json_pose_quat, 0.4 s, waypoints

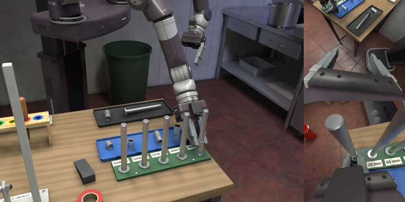R 640 -336 48, 51 -50 -70, -71 -71 -1, 19. L 455 65 142, -5 -68 -73, -97 19 -11, 94. Camera 772 -1034 571, -34 80 -49, 91 41 4
{"right": {"position": [0.640, -0.336, 0.048], "rotation": [0.146, 0.851, -0.354, 0.359], "gripper": 0.019}, "left": {"position": [0.455, 0.065, 0.142], "rotation": [0.246, 0.575, -0.731, 0.271], "gripper": 0.094}}

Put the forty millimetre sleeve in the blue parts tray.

{"right": {"position": [0.640, -0.337, 0.118], "rotation": [0.145, 0.852, -0.355, 0.357], "gripper": 0.015}, "left": {"position": [0.455, 0.064, 0.142], "rotation": [0.245, 0.575, -0.732, 0.272]}}
